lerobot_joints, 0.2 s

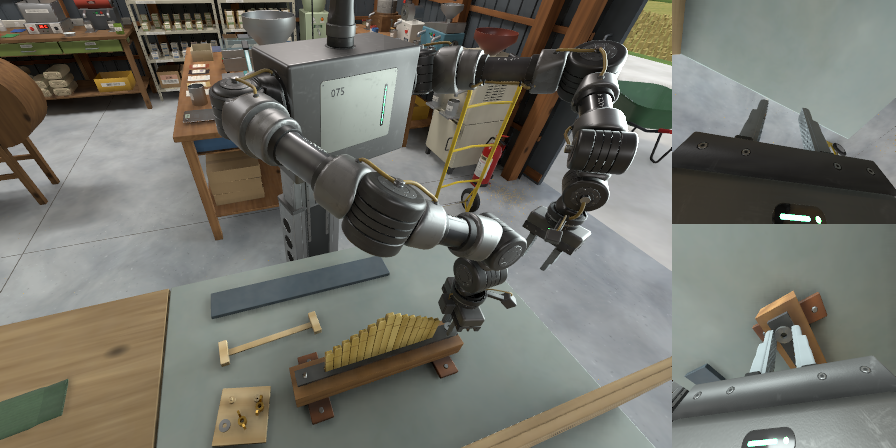R joints 86 -6 -114 68 -66 5 107, 537 1 103, 0 0 -100, 85 -53 0, 23. L joints 102 28 -116 93 -69 10 64, 561 240 221, 0 -1 -100, -100 0 0, 44. Torso joints 856. Base. Camera 680 -451 769, -60 43 -67, 57 82 3
{"right_j1.pos": 85.5, "right_j2.pos": -5.8, "right_j3.pos": -114.0, "right_j4.pos": 67.8, "right_j5.pos": -66.5, "right_j6.pos": 4.6, "right_j7.pos": 107.3, "right_grip.pos": 21, "left_j1.pos": 102.3, "left_j2.pos": 27.8, "left_j3.pos": -116.1, "left_j4.pos": 92.6, "left_j5.pos": -68.8, "left_j6.pos": 9.9, "left_j7.pos": 64.0, "left_grip.pos": 40, "t1.pos": 855.5, "forward.pos": 0.0, "left.pos": 0.0, "turn_left.pos": 0.0}

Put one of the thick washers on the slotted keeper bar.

{"right_j1.pos": 85.1, "right_j2.pos": -5.8, "right_j3.pos": -114.3, "right_j4.pos": 67.3, "right_j5.pos": -66.1, "right_j6.pos": 4.5, "right_j7.pos": 107.0, "right_grip.pos": 17, "left_j1.pos": 102.3, "left_j2.pos": 27.8, "left_j3.pos": -116.1, "left_j4.pos": 92.6, "left_j5.pos": -68.8, "left_j6.pos": 9.9, "left_j7.pos": 64.0, "left_grip.pos": 40, "t1.pos": 855.5, "forward.pos": 0.0, "left.pos": 0.0, "turn_left.pos": 0.0}
